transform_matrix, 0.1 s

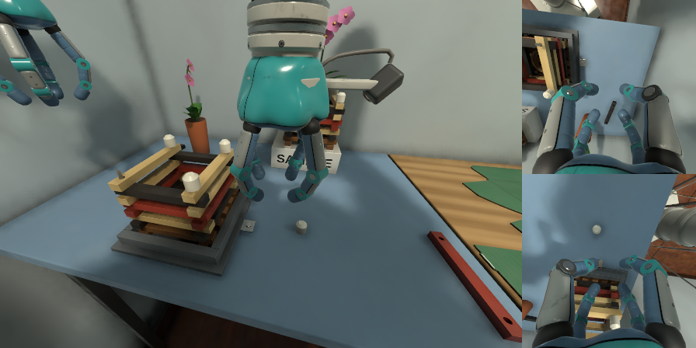R 302 -137 122, 1 0 -100, -25 97 0, 44, tips 0 -28 123, 28 0 123, 0 29 123, -28 0 123. L 540 102 206, 0 0 -100, -19 98 0, 44, tips 0 29 124, 28 0 123, 0 -28 123, -28 0 123. Base. Head -27 33. Camera 156 -41 245, 74 -39 -54, -46 -89 0
right matrix: -0.967 -0.254 0.012 0.302 -0.254 0.967 0.004 -0.137 -0.012 0.001 -1.000 0.122; gripper: 0.044; thumb: 0.000 -0.028 0.123; index: 0.028 0.000 0.123; middle: 0.000 0.029 0.123; ring: -0.028 0.000 0.123
left matrix: -0.981 -0.195 0.004 0.540 -0.195 0.981 0.003 0.102 -0.005 0.003 -1.000 0.206; gripper: 0.044; thumb: 0.000 0.029 0.124; index: 0.028 0.000 0.123; middle: 0.000 -0.028 0.123; ring: -0.028 0.000 0.123
base: 0.000 0.000 0.000
head: -0.478 0.575

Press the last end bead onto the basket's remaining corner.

right matrix: -0.973 -0.229 0.011 0.301 -0.229 0.973 0.003 -0.146 -0.011 0.001 -1.000 0.118; index: 0.029 0.000 0.123; ring: -0.029 0.000 0.123
left thumb: 0.000 0.028 0.123
head: -0.477 0.575
